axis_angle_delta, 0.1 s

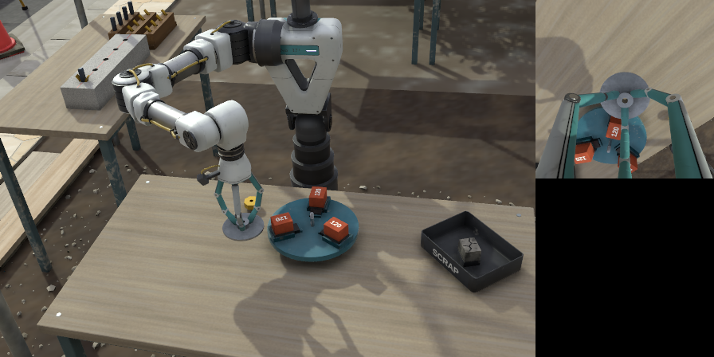R 593 -56 120, 0 0 -100, -96 -27 -1, 25, tips 0 -17 198, 17 9 198, -17 10 199. Base. Camera 1722 388 1125, -77 -25 -59, -24 97 -9

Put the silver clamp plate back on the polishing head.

position: -3.0 5.1 2.1; rotation: -0.03 0.02 1.00 21.0; gripper: 1.0; thumb: 0.0 1.6 -0.6; index: -2.2 -1.2 -0.9; middle: 2.3 -1.4 -1.0
base: 0.0 0.0 0.0
